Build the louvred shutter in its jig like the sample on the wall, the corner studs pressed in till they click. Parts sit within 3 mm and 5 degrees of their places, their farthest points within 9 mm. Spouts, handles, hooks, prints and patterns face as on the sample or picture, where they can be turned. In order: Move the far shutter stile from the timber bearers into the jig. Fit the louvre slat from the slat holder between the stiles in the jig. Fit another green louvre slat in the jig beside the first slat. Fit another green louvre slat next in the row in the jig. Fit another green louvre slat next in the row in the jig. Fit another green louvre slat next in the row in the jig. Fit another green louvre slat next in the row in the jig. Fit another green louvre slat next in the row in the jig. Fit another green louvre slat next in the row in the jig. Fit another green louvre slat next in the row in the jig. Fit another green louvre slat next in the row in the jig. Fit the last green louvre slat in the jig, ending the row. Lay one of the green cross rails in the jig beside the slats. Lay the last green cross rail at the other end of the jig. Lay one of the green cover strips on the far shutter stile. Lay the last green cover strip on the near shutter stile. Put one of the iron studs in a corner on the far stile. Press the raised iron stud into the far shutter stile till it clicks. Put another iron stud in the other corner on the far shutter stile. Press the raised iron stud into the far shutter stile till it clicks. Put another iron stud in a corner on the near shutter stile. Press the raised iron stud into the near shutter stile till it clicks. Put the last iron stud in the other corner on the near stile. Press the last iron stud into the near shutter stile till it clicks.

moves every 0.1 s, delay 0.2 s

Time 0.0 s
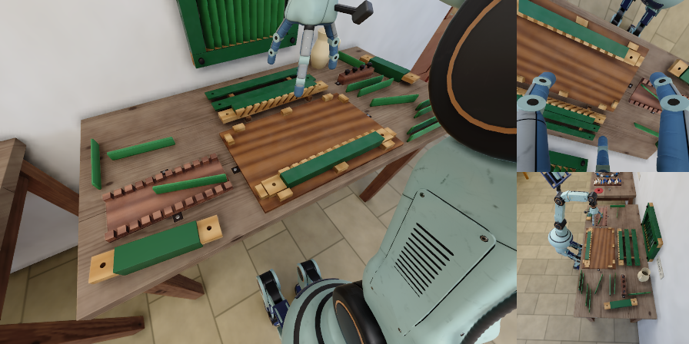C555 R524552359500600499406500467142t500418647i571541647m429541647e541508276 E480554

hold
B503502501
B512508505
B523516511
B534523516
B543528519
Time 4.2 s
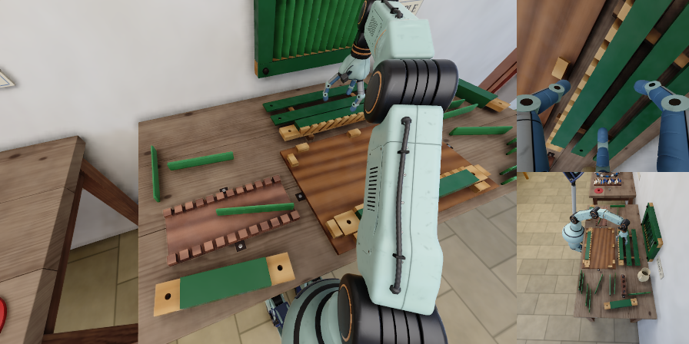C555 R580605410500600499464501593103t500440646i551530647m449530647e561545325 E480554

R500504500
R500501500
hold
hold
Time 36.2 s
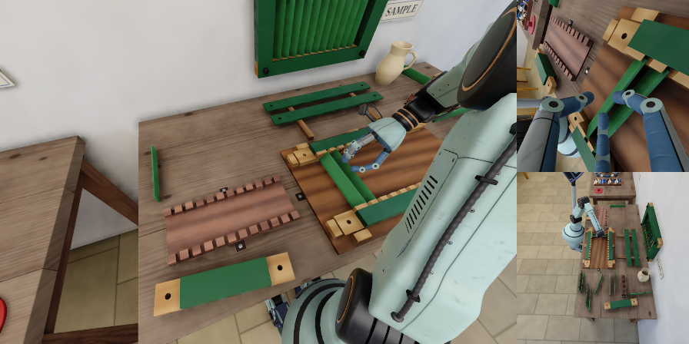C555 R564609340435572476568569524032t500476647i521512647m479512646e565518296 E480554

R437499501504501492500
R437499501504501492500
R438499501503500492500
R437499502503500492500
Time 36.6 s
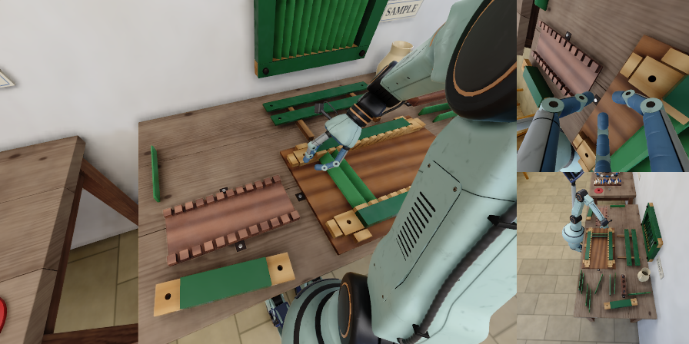C555 R537608341445581480577559526032t500476647i521512647m479512646e550511285 E480554

R436499502504500492500
R436499501504501492500
R436500501504501492500
R436500502503500492500
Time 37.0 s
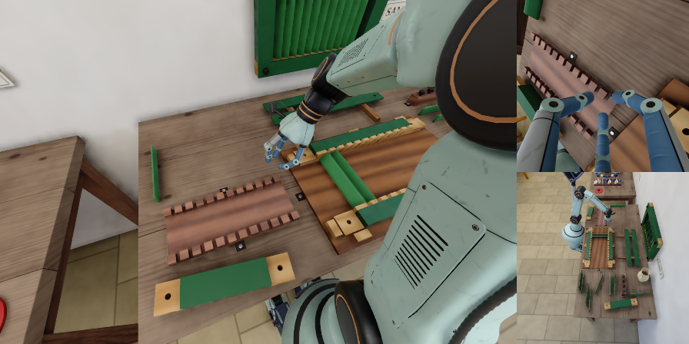C555 R510608341457589483584546529032t500476647i521512647m479512646e543508278 E480554

R437500503503500493500
R436499502504500493500
R436500502504500492500
R436500502503501492500
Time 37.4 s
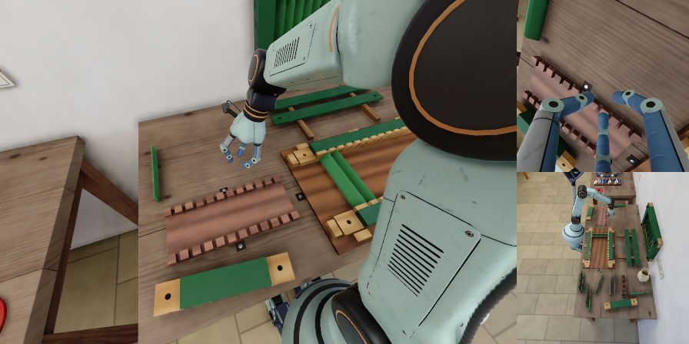C555 R482609342469594488589534531032t500476647i521512647m479512646e537510279 E480554

R436500502503501492500
R436500501504500492500
R437500501504500493500
R442500501503500493500
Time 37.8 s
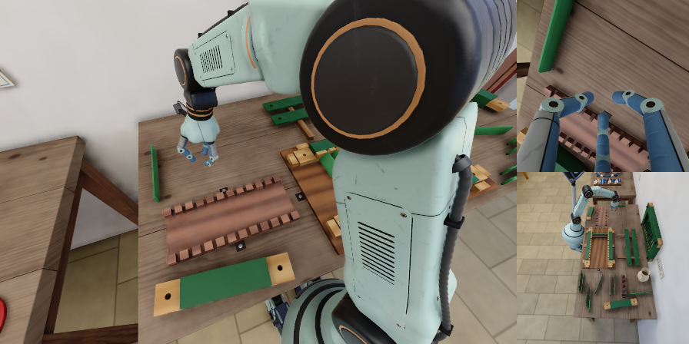C555 R455608344482598492593519532032t500476647i521512647m479512646e523516287 E480554

R447500501503500494500
R453501501503500495500
R460502501502500495500
R468504501502500496500
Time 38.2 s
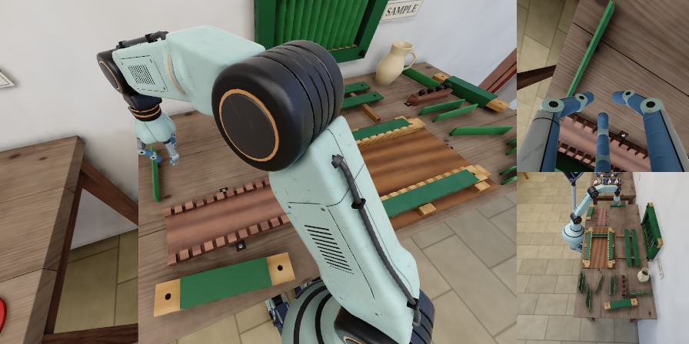C555 R430608345493600497594507533032t500476647i521512647m479512646e504529293 E480554

R476506501501500498500
R484507500501500499500
R492507500
R497505500
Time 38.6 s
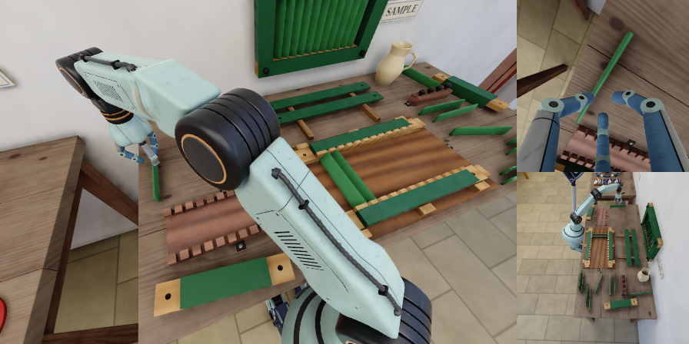C555 R417611345499600499594501533032t500476647i521512647m479512646e490543296 E480554

R500502501500500500500
hold
hold
hold
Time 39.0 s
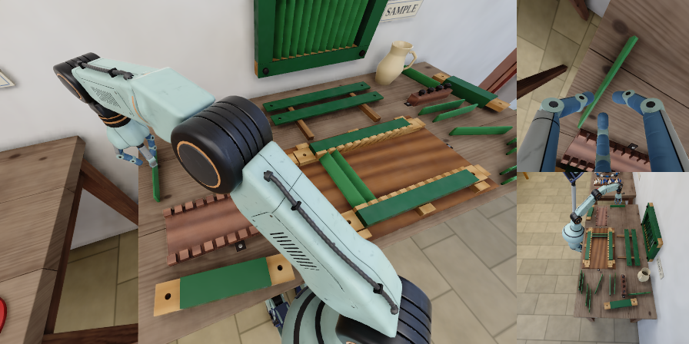C555 R416612345499600499594501533032t500476647i521512647m479512646e488545296 E480554

hold
R500504500
R500510500
R500516500
R500519500
R500519500
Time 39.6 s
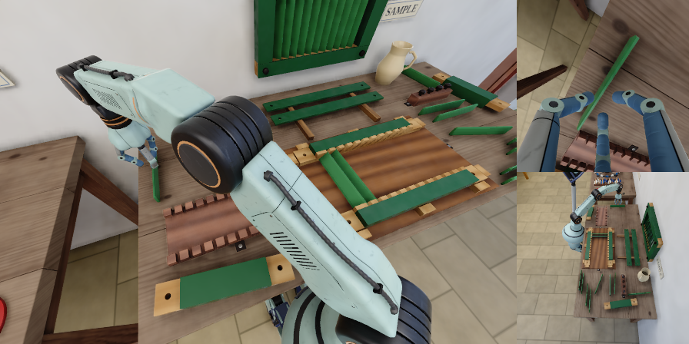C555 R416614345499600499594501533032t500476647i521512647m479512646e488546296 E480554

R500517500
R500513500
R500508500
R500503500
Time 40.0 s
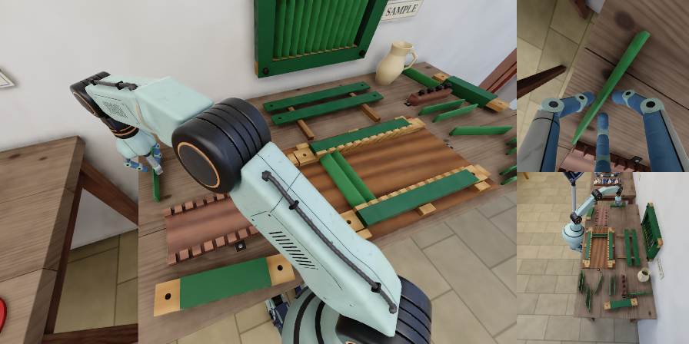C555 R416622345499600499594501533032t500476647i521512647m479512646e487547297 E480554

R500501500
hold
hold
R500500500500500499500t500512500i489494500m510494500
hold
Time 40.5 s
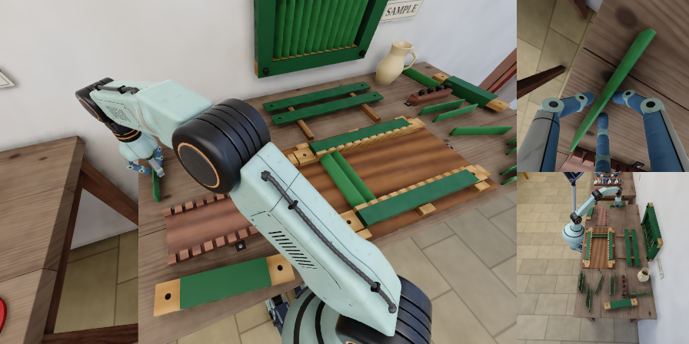C555 R416625345499600499594501533032t500476647i521512647m479512646e487547297 E480554

Rt500506500i490494500m510494500
Rt500504500i495497499m505497500
Rt500504498i496497497m502498498
Rt500510495i492494494m507495495
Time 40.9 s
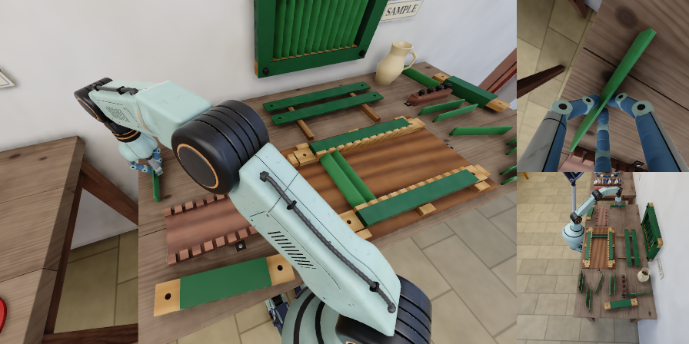C555 R416625345500600499594500533012t500485647i512507648m488507647e487548297 E480554

Rt500514492i487491491m512492491
Rt500514493i487490492m513491492
R500497500i487491491m512491492
R500493500i489491492
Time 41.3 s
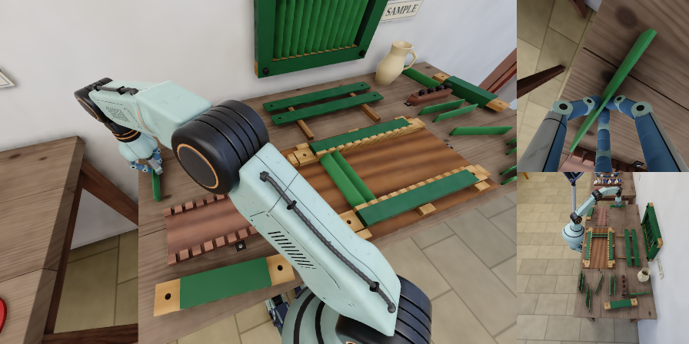C555 R416625345500600499594500533005t500488646i507507645m492507644e487548297 E480554

R500486500
R501479500
R509474500500500501500
R522472500499500503500
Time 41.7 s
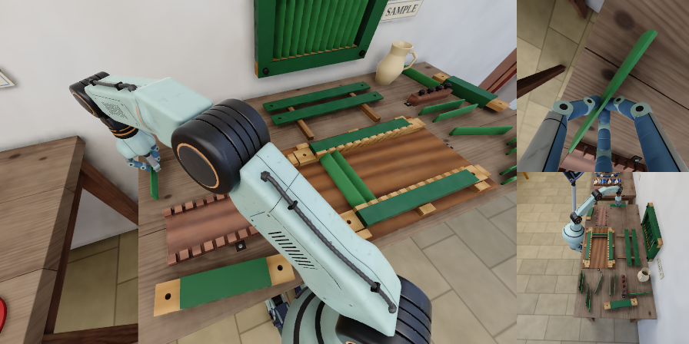C555 R416620345500600499594500533004t500488646i506507644m493507644e487547297 E480554

R537477501498500505500
R552489501497500506500
R561497501496500507500
R562499501496500507500
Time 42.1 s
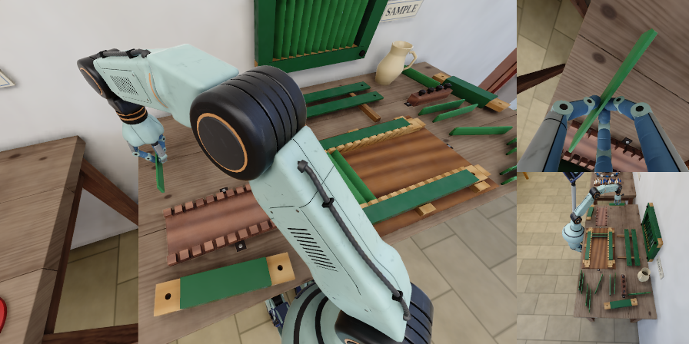C555 R428610345495600497594506533004t500488646i506507644m493507644e497535295 E480554

R562499501496500507500
R563500501496500507500
R562500501497500507500
R563500501497500507500
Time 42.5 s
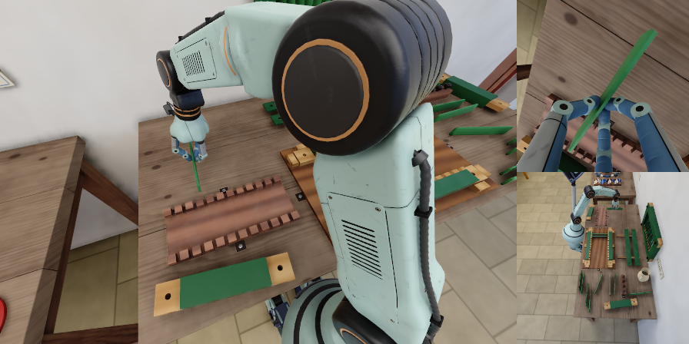C555 R455610345483598492593519532004t500488646i506507644m493507644e518519290 E480554

R562500501496499506500
R562500501496499506500
R561500501496500507500
R563500501496500507500i490490493m509491493
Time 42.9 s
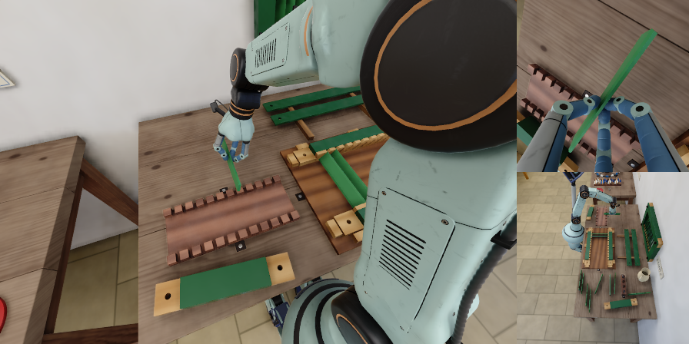C555 R482609345471595487590531531004t500488646i506507644m493507644e533512283 E480554

R563501502497499506500
R562501502497499506500
R562501501496499507500
R563500502496500507500
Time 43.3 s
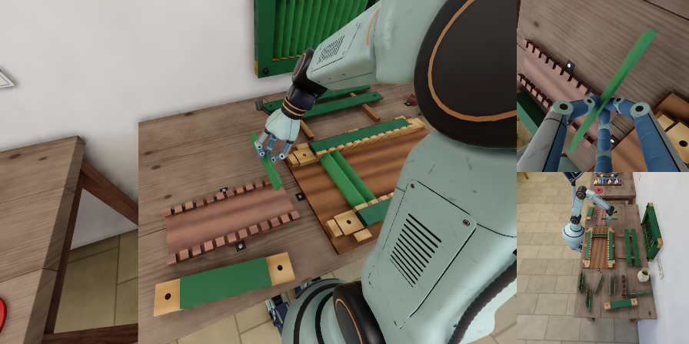C555 R509609345460590483585543530004t500488646i506507644m493507644e541509280 E480554

R563500502496500506500
R562501502496499506500
R563501502496499507500
R563501502496499507500
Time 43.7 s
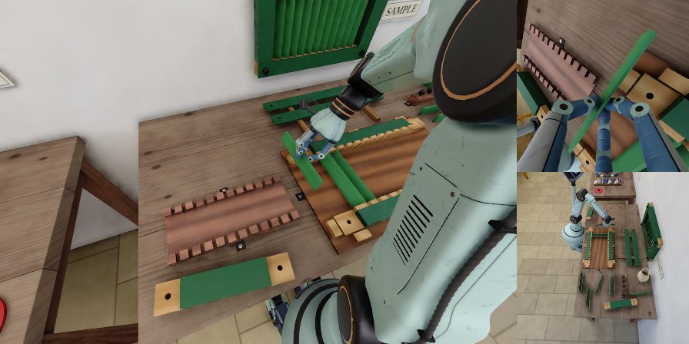C555 R536609345450584479580554527004t500488646i506507645m493507644e548511285 E480554

R563501502496499506500
R561501502496499506500
R558501501496499506500
R553501501497499506500
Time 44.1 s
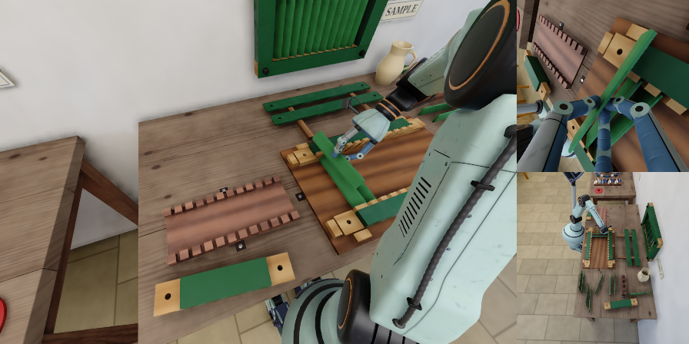C555 R563608345441577476573564525004t500488646i506507645m493507644e559516295 E480554

R546502501497500505500
R539502501497500504500
R530504500498499504500
R521508498498499503500t500513493i491489493
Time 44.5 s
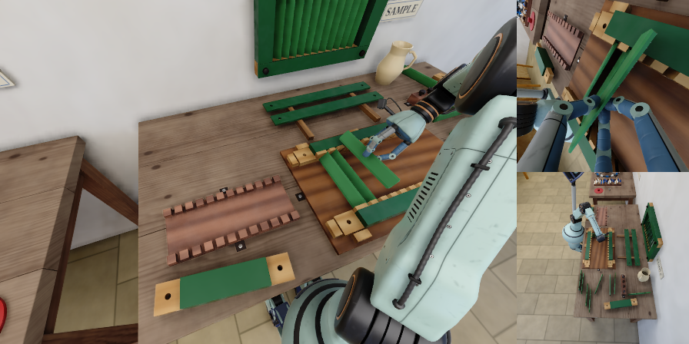C555 R585608345434570473566572522004t500488646i506507645m493507644e574525303 E480554

R511509497499500502500
R502507497
R498504498i489491492m510492493
hold
